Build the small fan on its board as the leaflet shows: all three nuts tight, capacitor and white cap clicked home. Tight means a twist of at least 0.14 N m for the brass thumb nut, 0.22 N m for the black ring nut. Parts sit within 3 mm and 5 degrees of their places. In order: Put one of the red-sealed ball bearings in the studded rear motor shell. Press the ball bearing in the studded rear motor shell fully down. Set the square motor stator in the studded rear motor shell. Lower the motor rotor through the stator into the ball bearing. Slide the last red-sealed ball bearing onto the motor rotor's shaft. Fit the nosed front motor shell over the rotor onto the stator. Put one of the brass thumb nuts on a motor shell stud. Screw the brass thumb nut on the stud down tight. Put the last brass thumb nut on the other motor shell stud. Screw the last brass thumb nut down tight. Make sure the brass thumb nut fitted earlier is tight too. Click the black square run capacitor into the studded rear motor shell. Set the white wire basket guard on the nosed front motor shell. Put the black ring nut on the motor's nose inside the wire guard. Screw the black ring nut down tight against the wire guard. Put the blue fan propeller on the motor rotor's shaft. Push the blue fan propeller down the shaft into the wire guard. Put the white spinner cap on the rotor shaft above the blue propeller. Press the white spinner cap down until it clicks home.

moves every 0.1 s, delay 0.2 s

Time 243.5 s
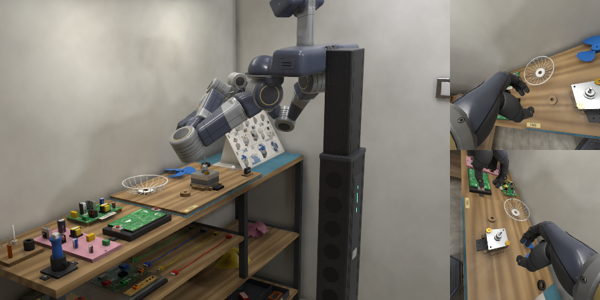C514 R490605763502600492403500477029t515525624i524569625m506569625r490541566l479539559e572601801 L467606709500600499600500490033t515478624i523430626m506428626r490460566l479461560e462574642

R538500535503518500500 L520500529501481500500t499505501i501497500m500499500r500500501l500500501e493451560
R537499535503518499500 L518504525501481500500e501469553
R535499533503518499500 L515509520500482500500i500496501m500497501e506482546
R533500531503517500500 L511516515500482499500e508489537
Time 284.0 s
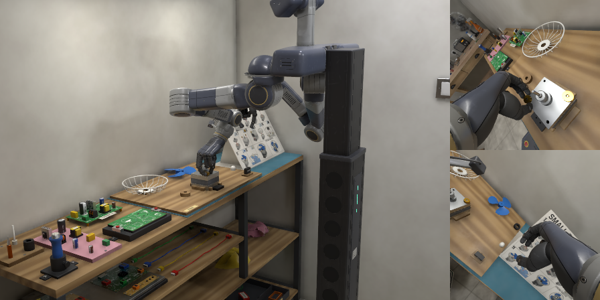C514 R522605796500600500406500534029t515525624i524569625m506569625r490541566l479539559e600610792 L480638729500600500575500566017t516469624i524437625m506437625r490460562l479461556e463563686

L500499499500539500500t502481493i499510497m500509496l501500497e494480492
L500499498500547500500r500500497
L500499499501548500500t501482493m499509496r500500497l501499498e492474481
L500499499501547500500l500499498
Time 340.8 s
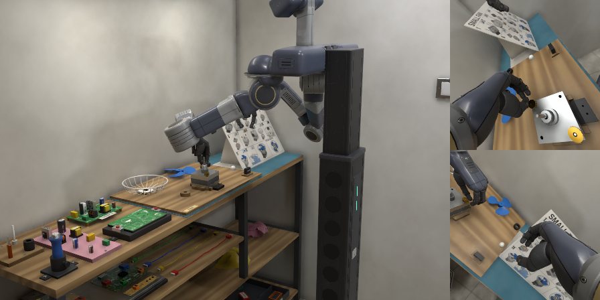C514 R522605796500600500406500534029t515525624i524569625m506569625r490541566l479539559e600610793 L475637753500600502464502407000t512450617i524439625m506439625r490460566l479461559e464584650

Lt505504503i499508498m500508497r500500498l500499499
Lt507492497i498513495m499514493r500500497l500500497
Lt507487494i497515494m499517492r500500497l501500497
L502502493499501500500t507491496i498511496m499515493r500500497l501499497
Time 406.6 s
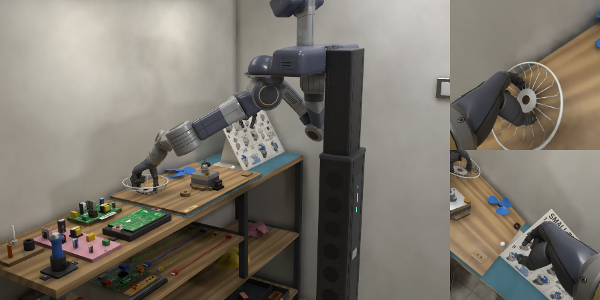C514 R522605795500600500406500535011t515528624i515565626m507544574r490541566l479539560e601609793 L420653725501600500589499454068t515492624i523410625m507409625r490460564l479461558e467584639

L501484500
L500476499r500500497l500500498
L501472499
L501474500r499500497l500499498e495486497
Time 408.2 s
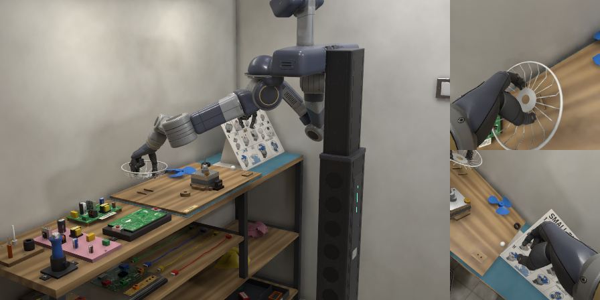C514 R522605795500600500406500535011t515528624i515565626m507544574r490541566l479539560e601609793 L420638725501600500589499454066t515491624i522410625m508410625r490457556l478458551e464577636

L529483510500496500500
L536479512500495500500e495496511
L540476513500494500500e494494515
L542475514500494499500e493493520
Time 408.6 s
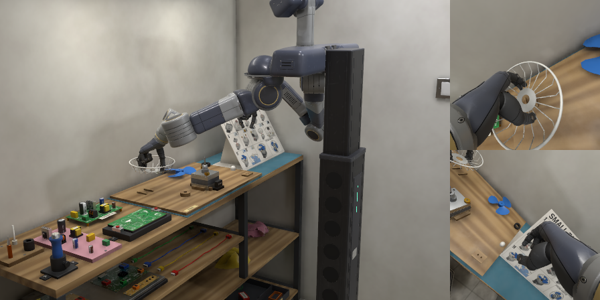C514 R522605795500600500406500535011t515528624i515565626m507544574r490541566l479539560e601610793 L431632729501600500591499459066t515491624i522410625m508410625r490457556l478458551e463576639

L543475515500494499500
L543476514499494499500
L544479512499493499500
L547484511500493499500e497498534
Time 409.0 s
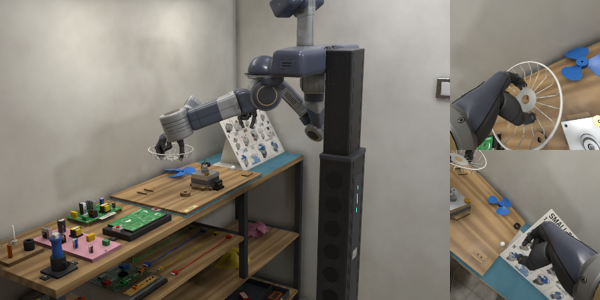C514 R522605795500600500406500535011t515528624i515565626m507544574r490541566l479539560e601610793 L448622735502600501594499467066t515491624i522410625m508410625r490457556l478458551e461574645

L548490508500494499500e500500535
L545496505500495499500e503504532
L536504502500496499500e504507524
L525510501500496499500
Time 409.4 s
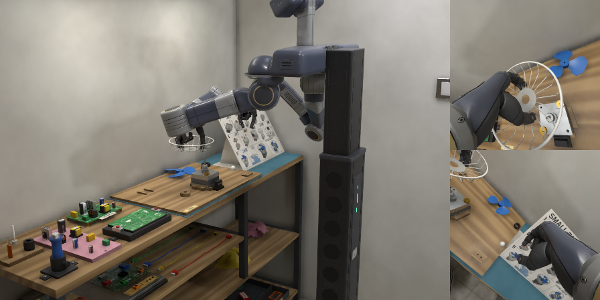C514 R523605796500600500406500535011t515528624i515565626m507544574r490541566l479539560e601609793 L470616740503600501597498478066t515491624i522410625m508410625r490457556l478458551e460574663

L515514500500497499500
L508514499499498500500
L504508499
hold
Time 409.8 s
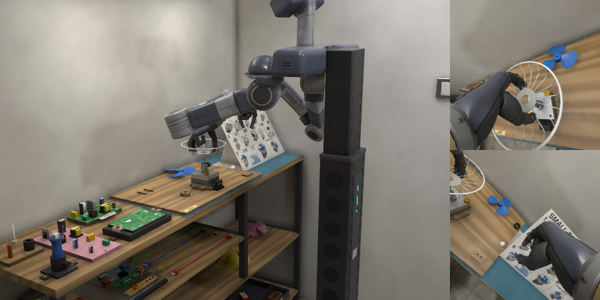C514 R523605796500600500406500535011t515528624i515565626m507544574r490541566l479539560e601609793 L478621740503600501598497482066t515491624i522410625m508410625r490457556l478458551e462577668

hold
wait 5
R500499498
L501500499
hold
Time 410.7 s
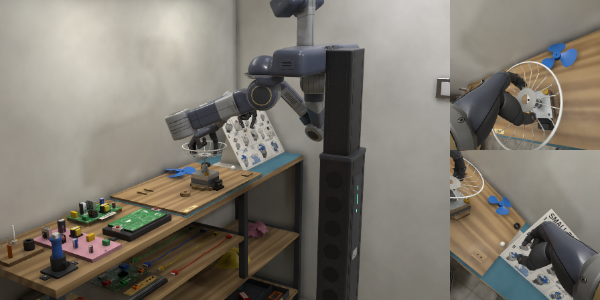C514 R522605795500600500406500535011t515528624i515565626m507544574r490541566l479539560e601609793 L478622740503600500598497482066t515491624i522410625m508410625r490457556l478458551e462579669

hold
hold
L501506499501499499500
L501513499501498499500
L500517499
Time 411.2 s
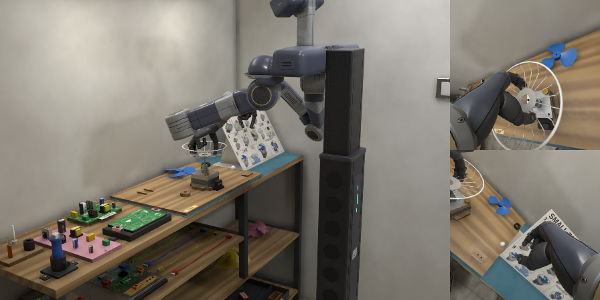C514 R522605795500600500406500535011t515528624i515565626m507544574r490541566l479539560e601609793 L478622740503600500598497482066t515491624i522410625m508410625r490457556l478458551e462579669

L500517499
L501514499e501504497
L500511499e500501498
L500508499
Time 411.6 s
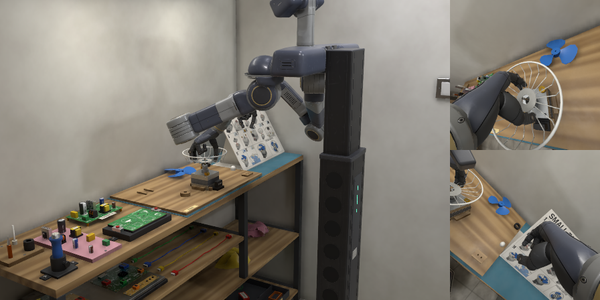C514 R522605795500600500406500535011t515528624i515565626m507544574r490541566l479539560e601609793 L479630740504600501599496484066t515491624i522410625m508410625r490457556l478458551e464583668

L501506499
L501503499
hold
hold
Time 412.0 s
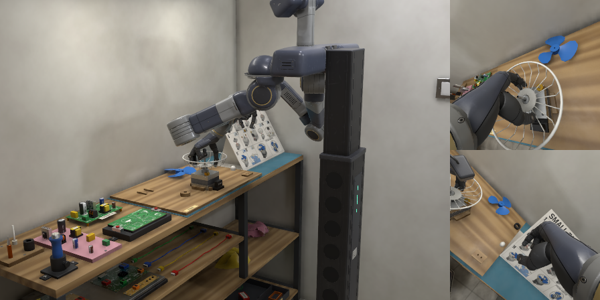C514 R522605795500600500406500535011t515528624i515565626m507544574r490541566l479539560e601609793 L479634740504600501599496484066t515491624i522410625m508410625r490457556l478458551e464584667

L501503499
L501507499
L500508499
L500506499
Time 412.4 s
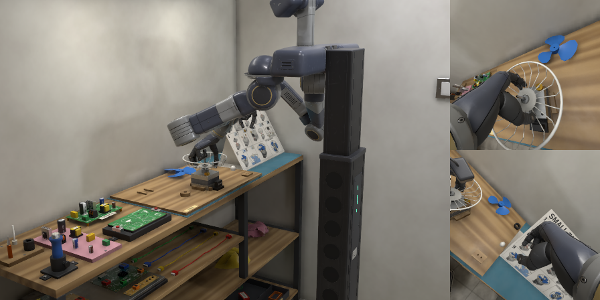C514 R522605795500600500406500535011t515528624i515565626m507544574r490541566l479539560e601609793 L479635740504600501599496484066t515491624i522410625m508410625r490457556l478458551e464584667

hold
hold
L501500499
Lt501498501i501500501m499499500r500501502l500501501
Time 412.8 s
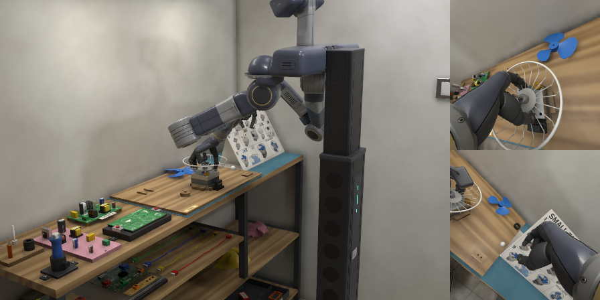C514 R522605795500600500406500535011t515528624i515565626m507544574r490541566l479539560e601609793 L478637740504600501599496484066t515491624i522410625m508410625r490457556l478458551e465585667

Lt500511501i501492501m499490501r500501504l501501503
Lt500520499i501485499m499485500r500502508l501503506
Lt500521497m499486499r500501505l501502507
Lt501516496i501492498m499492499r500500502
Lt501507498i500498499r500500502
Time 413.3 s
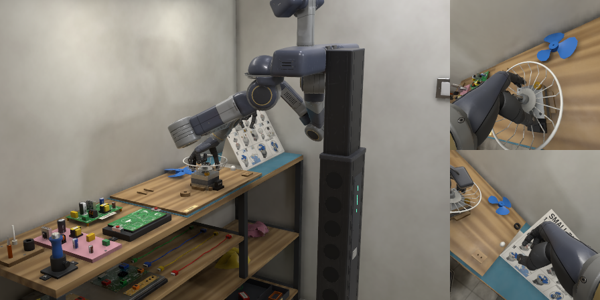C514 R522605795500600500406500535011t515528624i515565626m507544574r490541566l479539560e601609793 L479637740504600501599496484093t515505625i523398625m507398626r490459562l479461556e465585667

Lt500501500m500500501
L500498499t500497501r500500502
L500492499m500501500r500500502
L500484499
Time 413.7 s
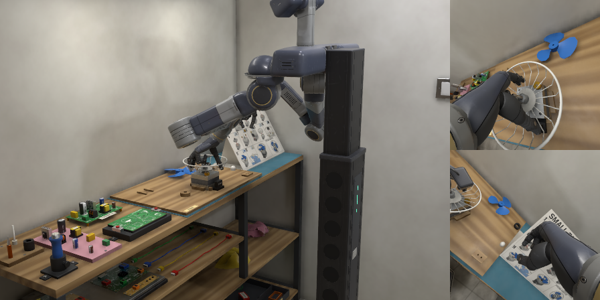C514 R522605795500600500406500535011t515528624i515565626m507544574r490541566l479539560e601609793 L479637740504600501599496484096t515514622i524394624m506393626r490459565l479461559e465585667

L501475499r500501501e495489503
L501469499e494486505
L501471499e495488504
L501478499e497491504
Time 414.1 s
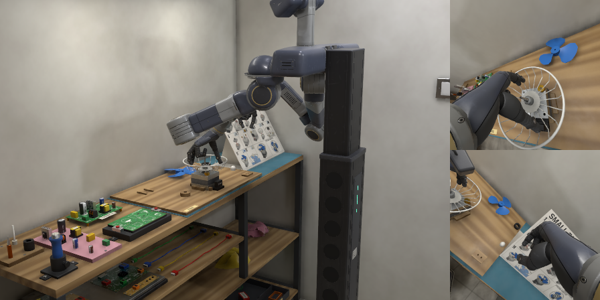C514 R522605795500600500406500535011t515528624i515565626m507544574r490541566l479539560e601609793 L478629740504600501599496484096t516512623i524394624m506394625r490460566l479461559e464582668

L500488499
hold
hold
hold
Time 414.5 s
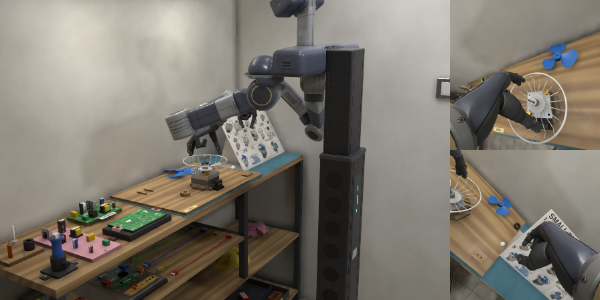C514 R522605795500600500406500535011t515528624i515565626m507544574r490541566l479539560e601609793 L478621740504600501599496484096t516512623i524394624m506394625r490460566l479461559e462578669

hold
hold
L501499499
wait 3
Rt500499500i500502500
Rt500491502i500512502m499501511
Rt500476502i501524502m498509532
Rt500467499i504532499m497542546
Rt500470497i508526497m498557537
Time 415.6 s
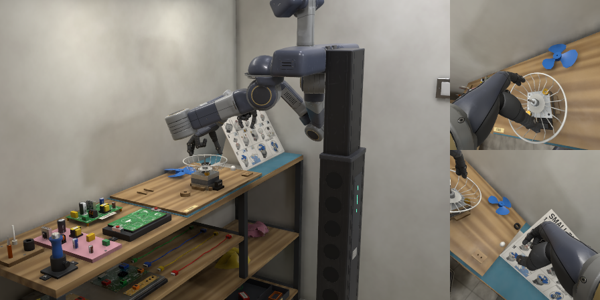C514 R522605795500600500406500535021t515523626i515574627m506543582r490541566l479539560e601609793 L479621740504600501599496484096t516512623i524394624m506394625r490460566l479461559e462578670

Ri507516497m502545517
Rm503526501
hold
hold
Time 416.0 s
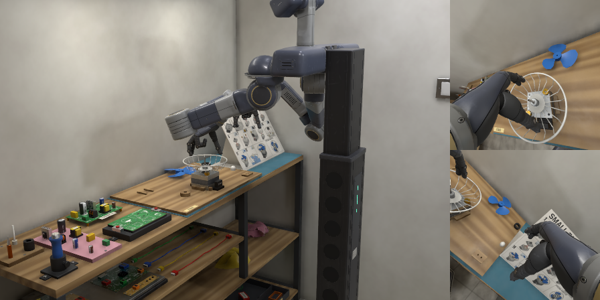C514 R522605795500600500406500535096t515489623i523604625m505599627r490541566l479539560e601609793 L479621740504600501599496484096t516512623i524394624m506394625r490460566l479461559e462578670

hold
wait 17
Rt500509501i500491501m500494500 L498491493501502500500
Rt500516501i500484501m500487500 L494481486501505500500
Rt500515501i500485501m500487501 L489472478500508501500e489475471
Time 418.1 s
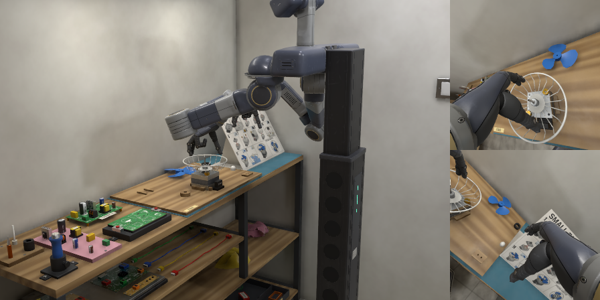C514 R522605795500600500406500535096t515488623i524606624m506607625r490541566l479539560e601609793 L479621740504600501599496484096t516512623i524394624m506394625r490460566l479461559e462578669

R500499497500501500500t500512500i500487500m500487500 L485469470500511501500e489464459
R493498491500503500500t500506500i500489500m500488500 L482474462500512501500e496474443
R485497484500506500500t500506500i500495500m500489500 L479482456500512501500e507488430
R476496477500510500500t500505500i500497500m500495500 L476490453500512501500e519496424
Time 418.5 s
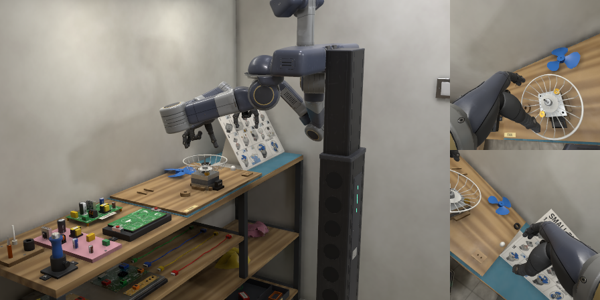C514 R522605795500600500407500536069t515505624i524588625m506592625r490541566l479539560e600609793 L474610732503600501596497472096t516512623i524394624m506394625r490460566l479461559e458569656

R469497471500513500500t500504500m500497500 L476497452500512500500e531506422
R464504473500516500500t500509499i500494499m500496499r500500499l500500499 L476500452500512500500e542511426
R462512479500518500500t500501500i500499500m500499500r499500500 L476500452500512501500e550508432
R464523489500517500500 L476499452500512501500e553502444
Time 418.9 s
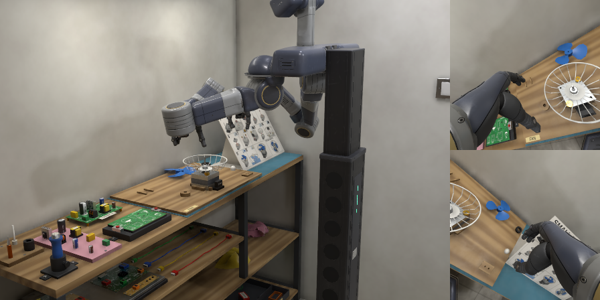C514 R510605784500600500414500551053t515512624i523581625m506581625r490541566l479539560e580605799 L463606709503600501588498453096t516512623i524394624m506394625r490460566l479461559e472568616

R468532499500516501500 L477499452500512501500e553500455
R470538506500516501500t500499500 L478499455500511502500e548500466
R471540509500516500500 L480500459500510502500
R471541510500516500500r501500500e486503490 L485500469500508501500
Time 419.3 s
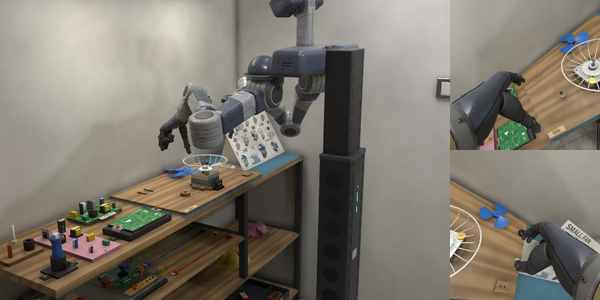C514 R494616781500600500430500572052t515513624i524580625m506581625r490540566l479539559e569606795 L452605688501600501578500437096t516512623i524394624m506394625r490460566l479461559e495569595

R471540511500516501500e484501491 L490500479499505500500
R472539514500516501500l500500501 L495500489499503500500
R476536519500516501500
R484529530500517501500
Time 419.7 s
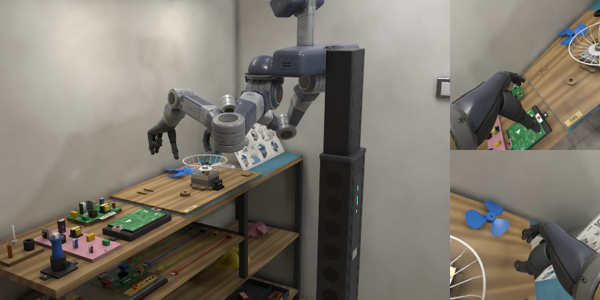C514 R482632784501600500448501585052t515513624i524580625m506581625r490540566l479539559e564607792 L446606676500600501572500430096t515512623i524394624m506394625r490460566l479461559e503569591

R492521540500518501500
R499512544500516501500
R504506542500513501500e498492508
R505504533500510500500
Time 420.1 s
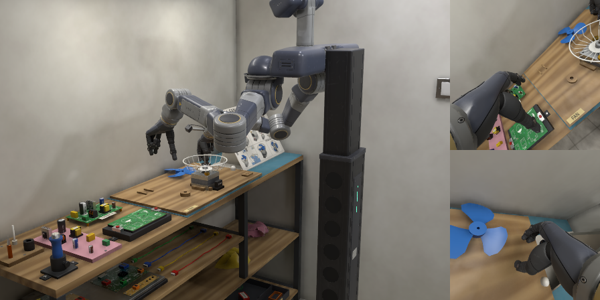C514 R474645796501600500471500596052t515513624i524580625m506581625r491540566l478539560e557606789 L445606675500600501571500429096t515512623i524394624m506394625r490460566l479461559e503569591

R503502522500507500500
R502500511
hold
hold
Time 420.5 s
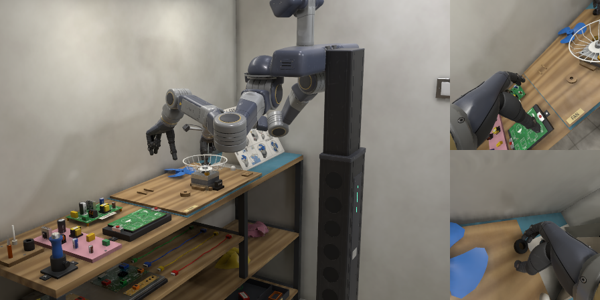C514 R474647812500600500488500599052t515513624i524580625m506581625r491540566l478539560e556603791 L445606675500600501571500429096t515512623i524394624m506394625r490460566l479461559e503569591

hold
R501500500
hold
L502499501
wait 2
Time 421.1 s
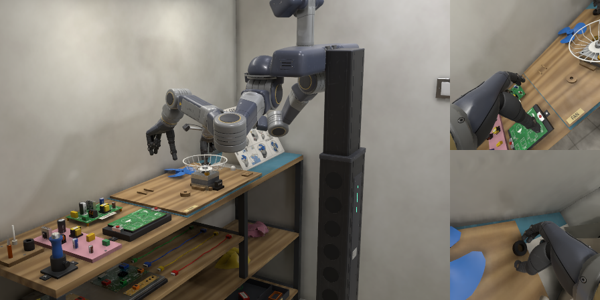C514 R474647812500600500488500599052t515513624i524580625m506581625r491540566l478539560e557604791 L445606675500600501571500429096t515512623i524394624m506394625r490460566l479461559e503569591

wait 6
R502500501
hold
hold
R501499500
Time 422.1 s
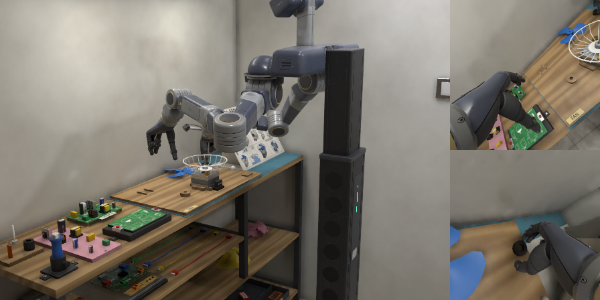C514 R475647812500600500488500599052t515513624i524580625m506581625r491540566l478539560e557604791 L445606675500600501571500429096t515512623i524394624m506394625r490460566l479461559e503569591

hold
R501500501
R502504506
R503509510500500501500
R503513508
R502513503
R502508501
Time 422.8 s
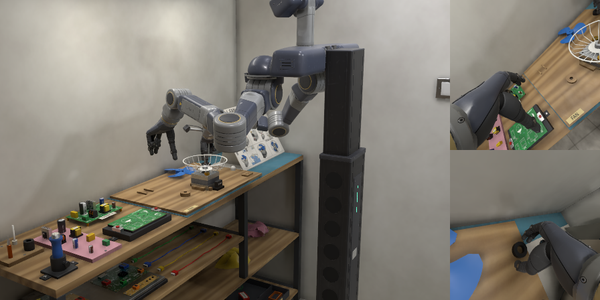C514 R475650814500600500488500599052t515513624i524580625m506581625r491540566l478539560e557604792 L445606675500600501571500429096t515512623i524394624m506394625r490460566l479461559e503569591

hold
hold
Rt500504500i500496500m500496500
Rt500511500i500489500m500488500
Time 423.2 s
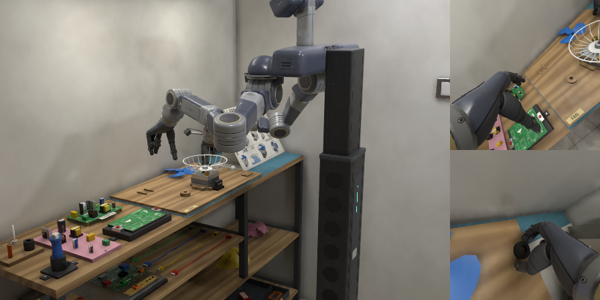C514 R475653815500600500488500599052t515513624i524580625m506581625r491540566l478539560e558605791 L445606675500600501571500429096t515512623i524394624m506394625r490460566l479461559e503569591

Rt500506500i500497500m500498500l500500499
Rt500501500i500498500m500498500
Rt500502499i500497499m500497499
Rt501511498i499492499m500492498r500500498l501500498
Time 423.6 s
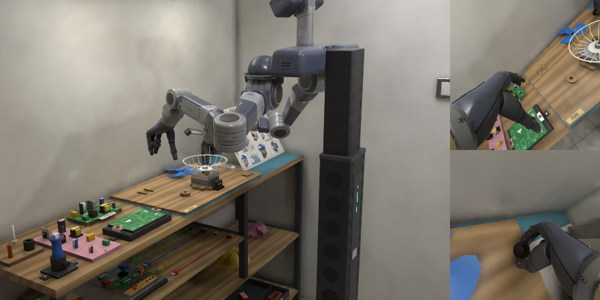C514 R475653815500600500488500599039t515520624i524574625m506575625r491540566l478539560e558605791 L445606675500600501571500429096t515512623i524394624m506394625r490460566l479461559e503569591

Rt501519496i499490498m500490497r500500497l501500497
Rt502521495i499490498m500491497
Ri499490498m500490497r499500497l501500497
Rt502520495i499489498r499500497
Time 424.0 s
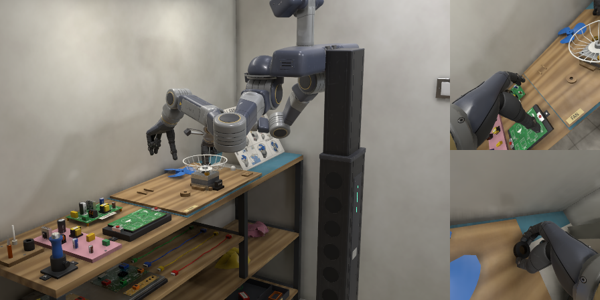C514 R475653815500600500488500599035t515522624i523571625m506572625r491540564l479539557e558605791 L445606675500600501571500429096t515512623i524394624m506394625r490460566l479461559e503569591

R501498500r500500497l500501498
R501492499r500501497l500500498
R501487497
R500486494r500501497l500501498
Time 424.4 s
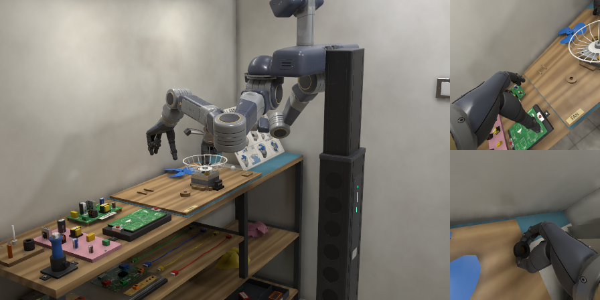C514 R475652815500600500487500599034t515522624i524571625m507571625r490540560l479540554e558605791 L445606675500600501571500429096t515512623i524394624m506394625r490460566l479461559e503569591

R500487491
R500492494
Rr500501499l500501499
hold
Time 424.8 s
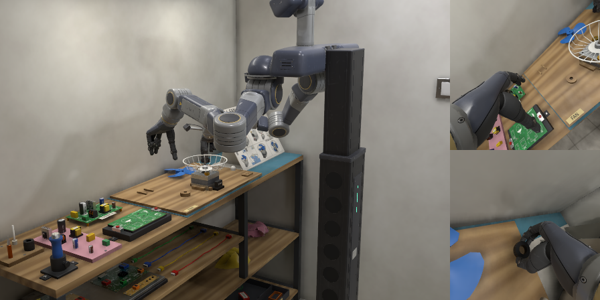C514 R475647812500600500487500599034t515522624i524571625m507571625r490541557l479541552e557604791 L445606675500600501571500429096t515512623i524394624m506394625r490460566l479461559e503569591

hold
Rr499501499
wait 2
R501498490500496500500
R500496479500492500500
R499492471500487500500e504502500
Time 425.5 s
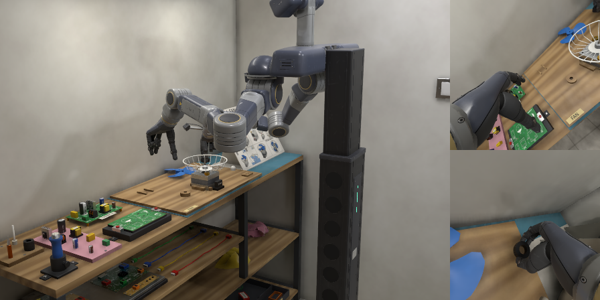C514 R474647811500600500485500599034t515522624i524571625m507571625r490543556l478541551e557605791 L445606676500600501571500429096t515512623i524394624m506394625r490460566l479461559e503569591

R498486468500484500500e504501502
R499479474499483500500e504499504
R500473481499482500500e503496507
R500465489500482500500e502491511
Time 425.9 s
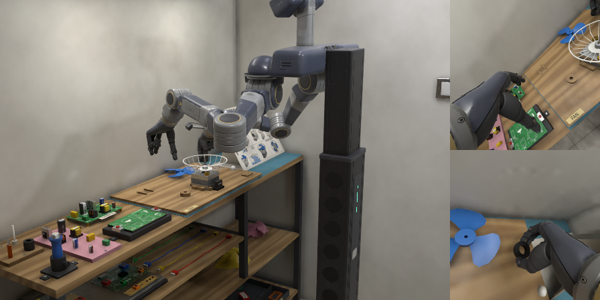C514 R474642799500600500466500594034t515522624i524571625m507571625r490543556l478541551e559605791 L445606675500600501571500429096t515512623i524394624m506394625r490460566l479461559e503569591

R501459496500482500500e501488514
R501456499499482500500e500485516
R501455500499483500500e499483516
R501455501499483500500e497481515
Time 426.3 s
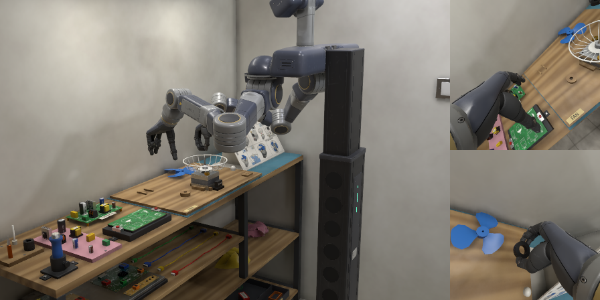C514 R473626795500600500442500581034t515522624i524571625m507571625r490543556l478541551e560602795 L445606675500600501571500429096t515512623i524394624m506394625r490460566l479461559e503569591

R501455500499482500500e497480515
R502455500500482500500e496478514
R502455500500482500500e495477513
R501456499499482500500e493477511
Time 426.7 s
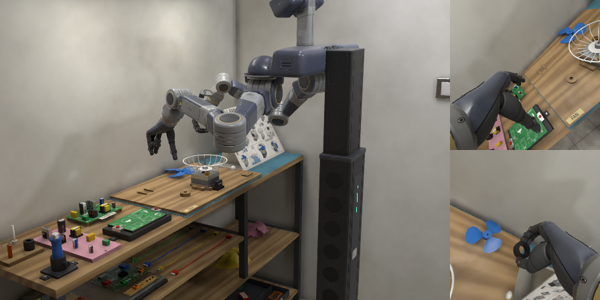C514 R473606795500600499422501562034t515522624i524571625m507571625r490543556l478541551e559594802 L445606675500600501571500429096t515512623i524394624m506394625r490460566l479461559e503569591

R501458498499483500500e493477510
R502464491499483500500
R503472484500482500500
R503481475500482500500
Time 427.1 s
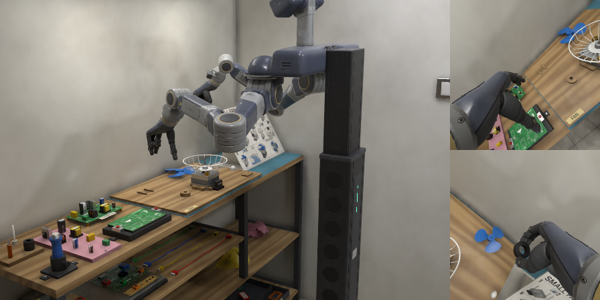C514 R473586793501600498407501536034t515522624i524571625m507571625r490543556l478541551e556581808 L445606676500600501571500429096t515512623i524394624m506394625r490460566l479461559e503569591

R503488467499483500500
R504494461499483500500
R505498457500482500500
R505500456500482500500e489500493
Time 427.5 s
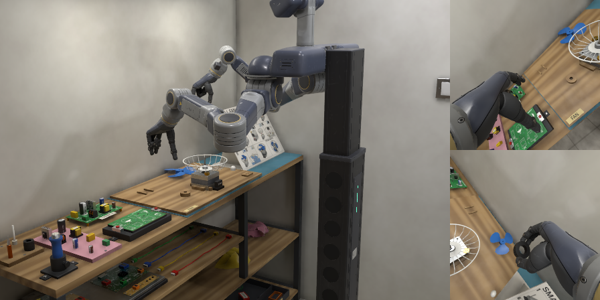C514 R474580781501600498401501512034t515522624i524571625m507571625r490543556l478541551e553579808 L445606676500600501571500429096t515512623i524394624m506394625r490460566l479461559e503569591

R505500455499483500500e488499492
R505500455499483500500
R504500456500482500500
R504503460500482500500
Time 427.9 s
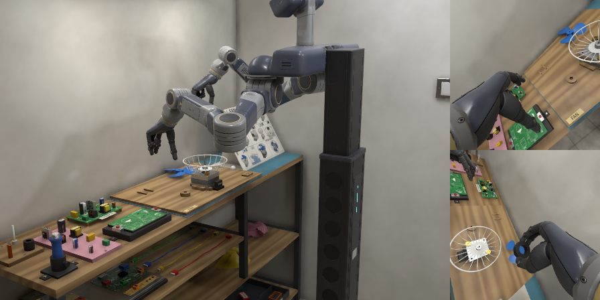C514 R476580761502600498401502485034t515522624i524571625m507571625r490543556l478541551e547579804 L445606675500600501571500429096t515512623i524394624m506394625r490460566l479461559e503569591

R504507464499482500500
R504514471499482499500
R503523480500483499500
R502532488499483500500
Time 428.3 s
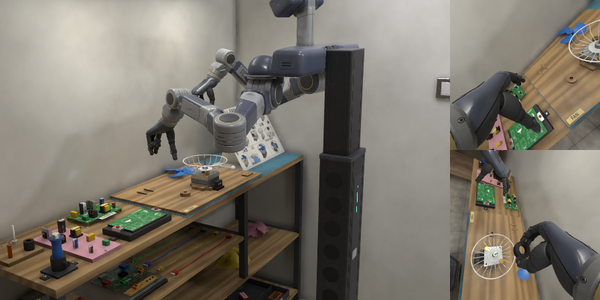C514 R477582744503600499409502458034t515522624i524571625m507571625r490543556l478541551e541580799 L445606675500600501571500429096t515512623i524394624m506394625r490460566l479461559e503569591

R502538495499483500500e514522498
R502542499500482500500
R502543501500482500500
R502542501500483500500
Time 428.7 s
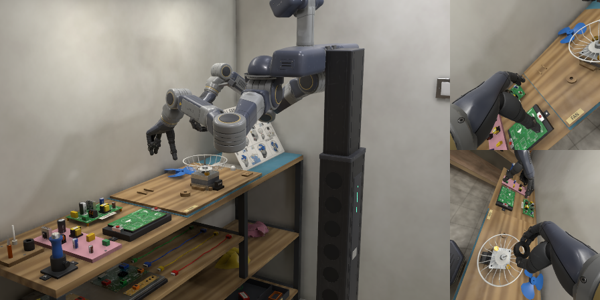C514 R478597739504600500424503435034t515522624i524571625m507571625r490543556l478541551e544588796 L445606675500600501571500429096t515512623i524394624m506394625r490460566l479461559e503569591

R501539500500484501500
R501531500500488501500
R502521500500492500500
R502510501500495500500
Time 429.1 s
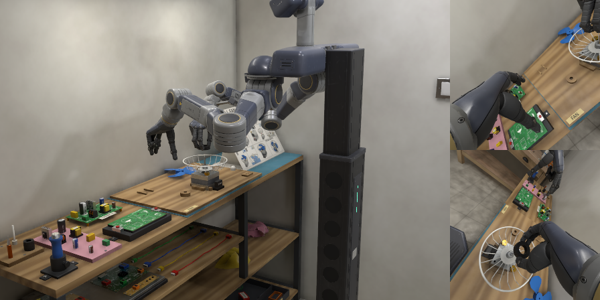C514 R478616739504600501443503418034t515522624i524571625m507571625r490543556l478541551e550597794 L445606675500600501571500429096t515512623i524394624m506394625r490460566l479461559e503569591

hold
R501499500
hold
hold
hold
